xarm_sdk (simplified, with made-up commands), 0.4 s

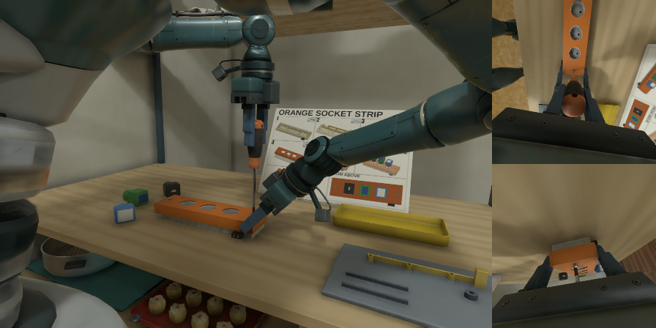R 460 -111 31, 14 66 -73, -98 21 1, 78. L 462 -108 208, 1 2 -100, 93 -36 0, 33. Base. Camera -140 -244 281, 95 24 -20, 25 -97 1
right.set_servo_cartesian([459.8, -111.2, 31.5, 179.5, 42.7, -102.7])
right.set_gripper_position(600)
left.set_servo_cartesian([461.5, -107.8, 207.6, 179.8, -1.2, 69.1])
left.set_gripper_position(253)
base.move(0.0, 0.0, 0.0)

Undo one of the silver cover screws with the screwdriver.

right.set_servo_cartesian([459.9, -111.2, 31.3, 179.4, 42.8, -102.7])
right.set_gripper_position(524)
left.set_servo_cartesian([462.6, -107.3, 205.6, 179.6, -0.8, 124.2])
left.set_gripper_position(0)
base.move(-0.2, -0.1, 0.0)
